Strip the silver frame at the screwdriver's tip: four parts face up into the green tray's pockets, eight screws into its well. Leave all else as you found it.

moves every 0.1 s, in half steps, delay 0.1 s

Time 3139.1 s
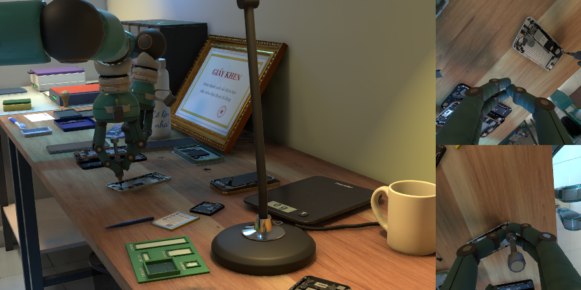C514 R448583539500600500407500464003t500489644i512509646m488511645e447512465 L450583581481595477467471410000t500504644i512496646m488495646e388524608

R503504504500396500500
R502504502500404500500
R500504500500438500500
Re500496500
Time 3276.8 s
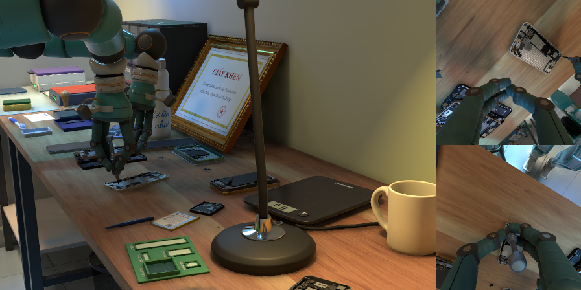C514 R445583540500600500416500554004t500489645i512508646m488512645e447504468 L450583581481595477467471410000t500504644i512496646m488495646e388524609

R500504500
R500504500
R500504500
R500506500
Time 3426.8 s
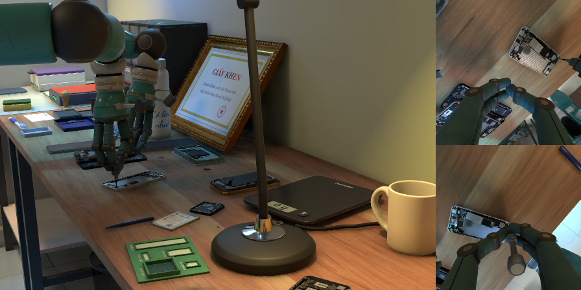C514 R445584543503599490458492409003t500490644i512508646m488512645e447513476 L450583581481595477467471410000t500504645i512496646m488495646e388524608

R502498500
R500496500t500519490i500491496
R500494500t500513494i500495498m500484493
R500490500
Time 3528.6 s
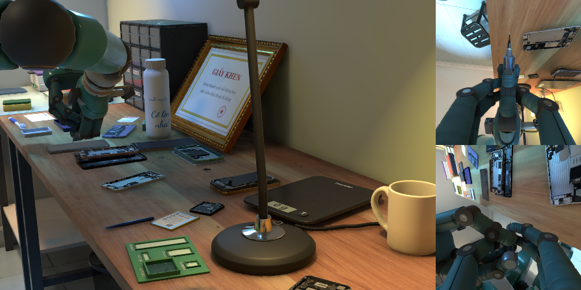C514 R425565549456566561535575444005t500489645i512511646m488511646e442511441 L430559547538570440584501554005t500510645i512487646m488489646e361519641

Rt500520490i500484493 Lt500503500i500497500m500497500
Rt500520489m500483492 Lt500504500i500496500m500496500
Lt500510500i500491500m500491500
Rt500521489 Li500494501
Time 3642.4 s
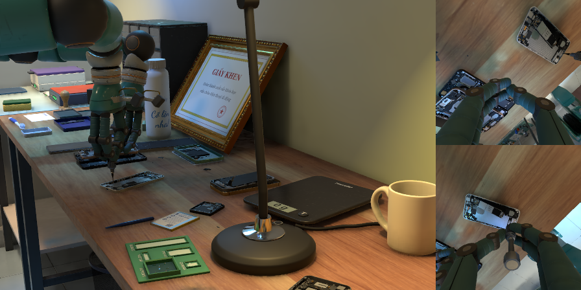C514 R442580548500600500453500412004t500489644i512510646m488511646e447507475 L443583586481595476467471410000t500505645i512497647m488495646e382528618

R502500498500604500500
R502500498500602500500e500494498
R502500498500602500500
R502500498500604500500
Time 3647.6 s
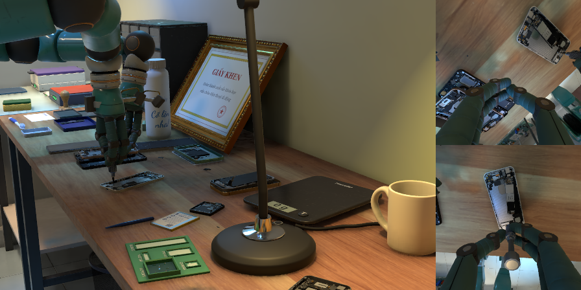C514 R441582548500600500557500418004t500489644i512510646m488511646e446501477 L443584586481595476467471410000t500505645i512497647m488495646e382528618

R498500500
R498502500
R500504500
R500504500
R500504500
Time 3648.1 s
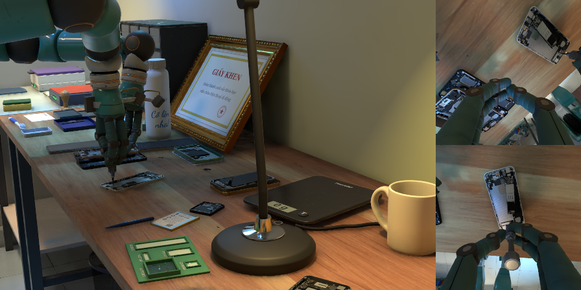C514 R441582548500600500557500418004t500489644i512510646m488511646e446502477 L443584586481595476467471410000t500505645i512497647m488495646e382528618

hold
R500504498
hold
hold
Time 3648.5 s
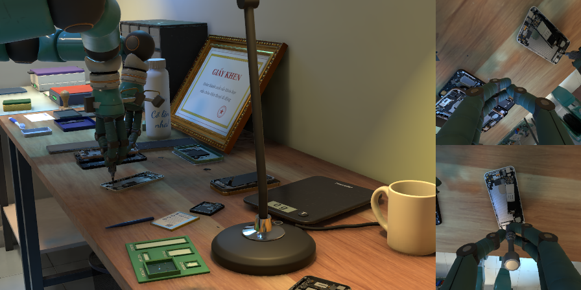C514 R441583548500600500557500418004t500489644i512510646m488511646e446502477 L443584586481595476467471410000t500505645i512497647m488495646e382528618

hold
hold
hold
hold
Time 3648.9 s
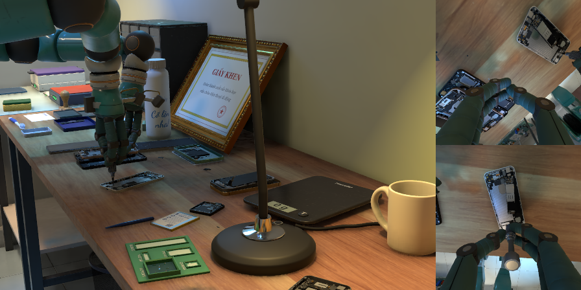C514 R441583548500600500557500418004t500489644i512510646m488511646e446502477 L443584586481595476467471410000t500505645i512497647m488495646e382528618

hold
hold
hold
hold
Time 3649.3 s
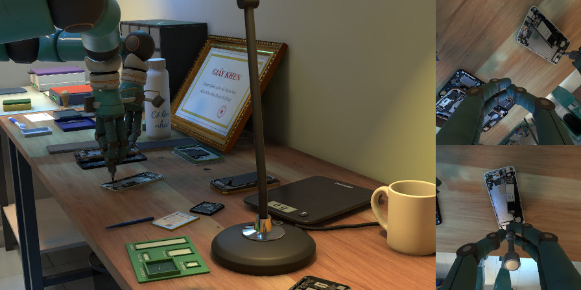C514 R441583548500600500557500418004t500489644i512510646m488511646e446502477 L443584586481595476467471410000t500505645i512497647m488495646e382528618

hold
hold
R500500500
R500496500
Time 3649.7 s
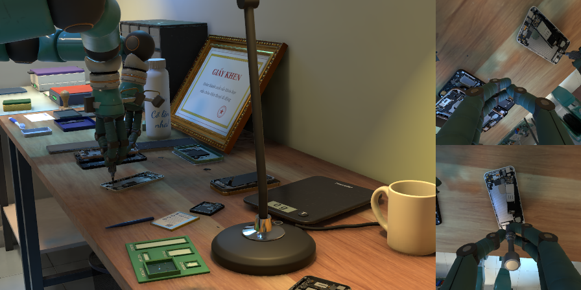C514 R441582548500600500557500418004t500489644i512510646m488511646e446502477 L443584586481595476467471410000t500505645i512497647m488495646e382528618

hold
hold
R500500498
R500502498
R500504500
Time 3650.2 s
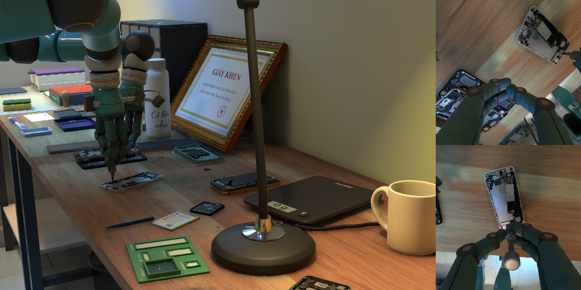C514 R441582548500600500557500418004t500489644i512510646m488511646e446501477 L443584586481595476467471410000t500505645i512497647m488495646e382528618

R500504500
R500504500
R500506500
hold
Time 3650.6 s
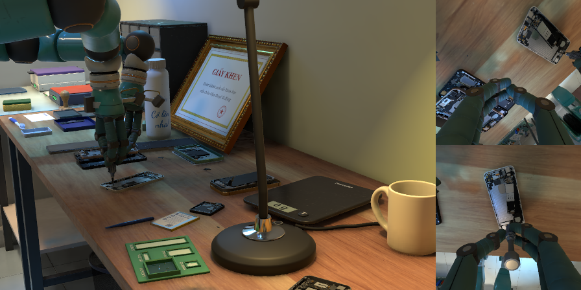C514 R441583548500600500557500418004t500489644i512510646m488511646e446502477 L443584586481595476467471410000t500505645i512497647m488495646e382528618

hold
hold
hold
hold
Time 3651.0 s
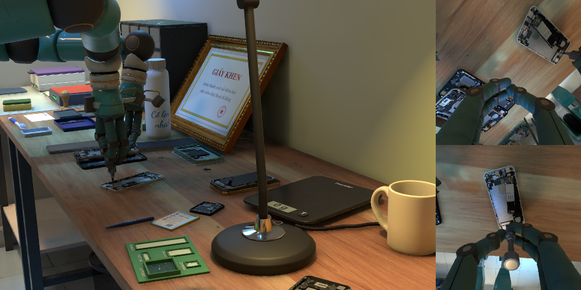C514 R441583548500600500557500418004t500489644i512510646m488511646e446502477 L443584586481595476467471410000t500505645i512497647m488495646e382528618

hold
hold
hold
hold
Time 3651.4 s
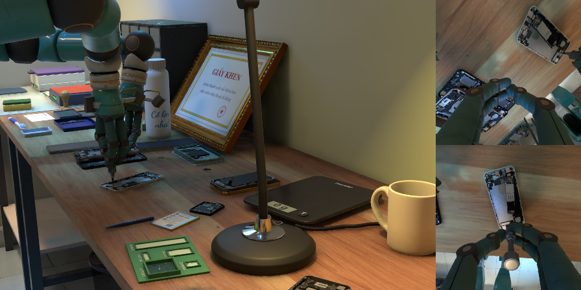C514 R441583548500600500557500418004t500489644i512510646m488511646e446502477 L443584585481595476467471410000t500505645i512497647m488495646e382528618

hold
hold
hold
R500504498500468500500e500500500
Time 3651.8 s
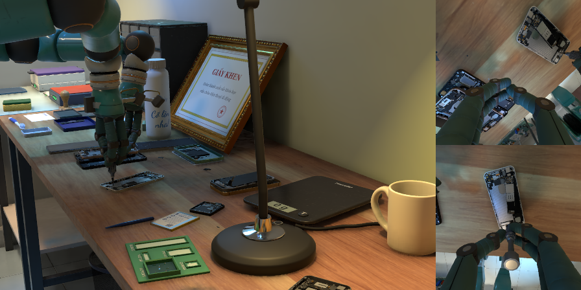C514 R441583548500600500557500418004t500489644i512510646m488511646e446502477 L443584585481595476467471410000t500505645i512497647m488495646e382528618

R500504498500434500500
R498504498500412500500e500500500
R497504496498398500500
R499504496498392500500
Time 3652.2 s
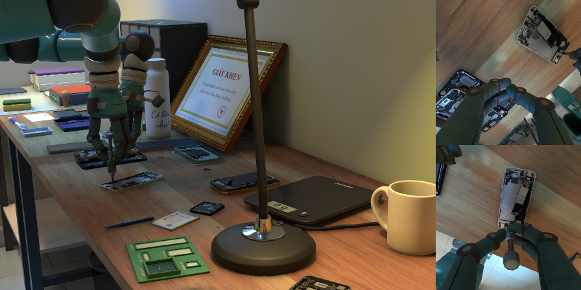C514 R441582548500600500593500464004t500489644i512510646m488511646e446502477 L443584585481595476467471410000t500505645i512497647m488495646e382528618

R499504496500390500500
R499504496500390500500e501506496
R501504496500390500500
R501504496498390500500
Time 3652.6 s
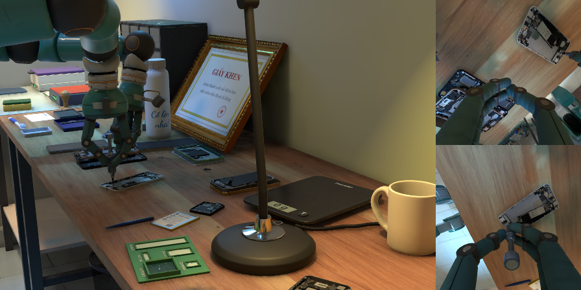C514 R441582547500600500591500542004t500489644i512510646m488511646e447503476 L443584585481595476467471410000t500505645i512497647m488495646e382528618

R501504496498390500500e501506496
R502504498498388502500
R504504497498390502500e501506494
R504504497500390500500
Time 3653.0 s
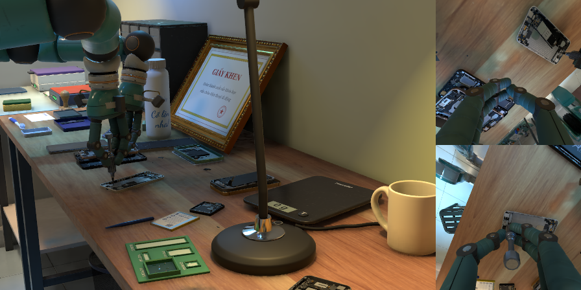C514 R441582547500600500533500595004t500489644i512510646m488511646e447505475 L443584586481595476467471410000t500505645i512497647m488495646e382528618

R504504497500398500500e500502500
R504504497498434500500
hold
hold
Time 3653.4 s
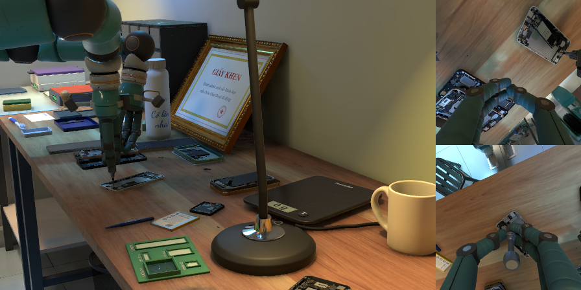C514 R442582547500600500484500599004t500489644i512510646m488511646e447505475 L443584586481595476467471410000t500505645i512497647m488495646e382528618

R500504498500500500500
hold
hold
hold
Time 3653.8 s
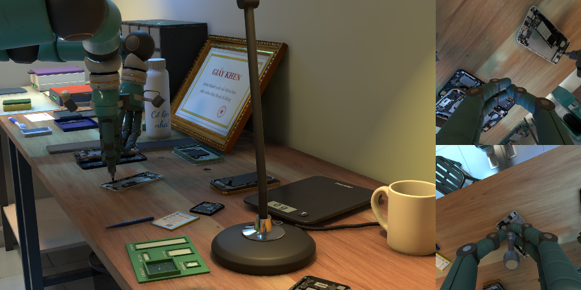C514 R442582546500600500483500599004t500489644i512510646m488511646e447505475 L443584585481595476467471410000t500505645i512497647m488495646e382528618

hold
hold
hold
hold
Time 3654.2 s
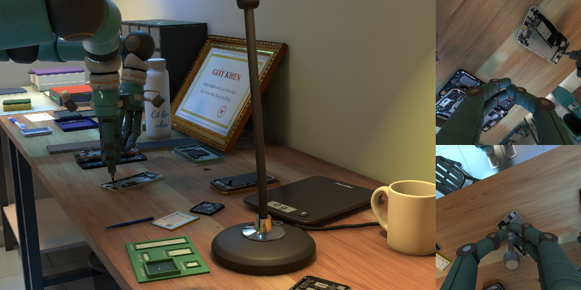C514 R442582546500600500484500599004t500489644i512510646m488511646e447505475 L443584586481595476467471410000t500505645i512497647m488495646e382528618

hold
hold
hold
hold
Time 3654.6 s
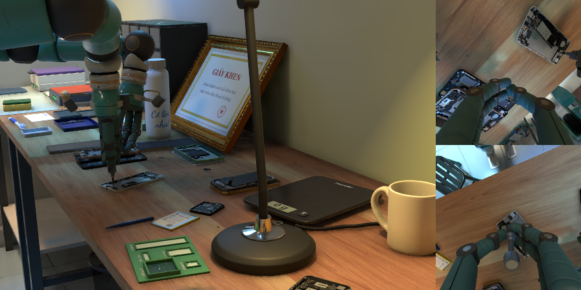C514 R442582546500600500484500599004t500489644i512510646m488511646e447505475 L443584586481595476467471410000t500505645i512497647m488495646e382528618

R502504500500470500500
R502504500500436500500
R504504499498412500500
R504504499498398500500e500504502
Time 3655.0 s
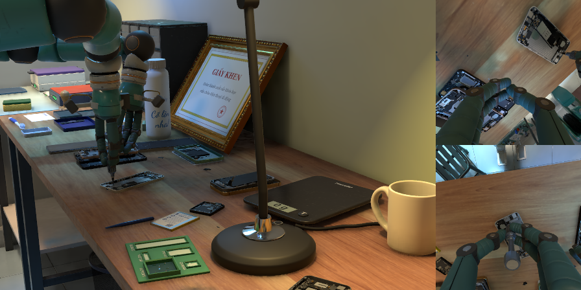C514 R442582547500600500447500585004t500489644i512510646m488511646e447506474 L443584586481595476467471410000t500505645i512497647m488495646e382528618

R502504502498392500500
R502504502500390500500
R502504502500390500500e500504502
R502504502498390500500
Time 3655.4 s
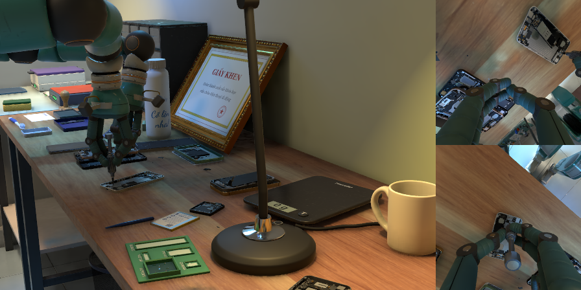C514 R442582547500600500402500521004t500489644i512510646m488511646e447506474 L443584585481595476467471410000t500505645i512497647m488495646e382528618

R501504504498390500500
R500504502498390500500e500504502
R500504502500390500500
R498504502500390500500
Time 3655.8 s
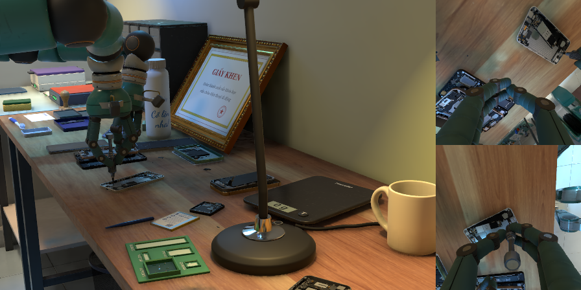C514 R442583548500600500417500444004t500489644i512510646m488511646e447507475 L443584586481595476467471410000t500505645i512497647m488495646e382528618

R499502504500390500500e500504502
R498502502498398500500
R498502500498436500500
R500502500500476500500
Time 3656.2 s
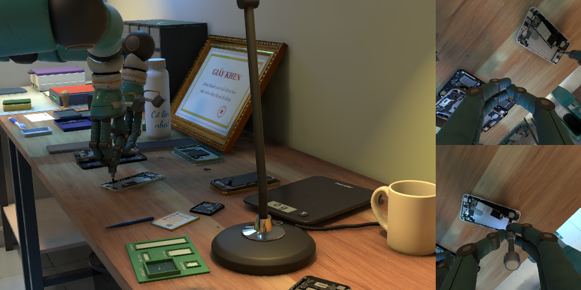C514 R442583548500600499470499405004t500489644i512510646m488511646e447508476 L443584586481595476467471410000t500505645i512497647m488495646e382528618

R500502500
hold
hold
hold
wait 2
